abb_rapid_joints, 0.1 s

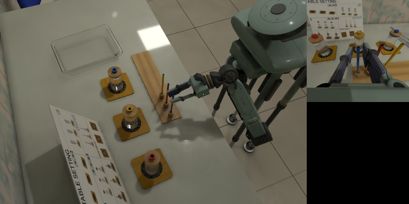R joints -81 89 30 127 98 83 -38, 656 118 1228, 93 -12 -34, -12 -99 0, 28. Torso joints 598. Base. Camera 991 685 2236, -21 -48 -85, -93 37 2
MoveAbsJ [-80.7,89.3,30.4,126.6,98.2,83.1,-37.7], vmax, fine, tool0;
g_MoveTo 27.5;
Set_torso [598.2];
Set_base [0.0,0.0,0.0];

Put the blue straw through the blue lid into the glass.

g_MoveTo 0.0;
Set_base [0.1,-0.1,0.0];
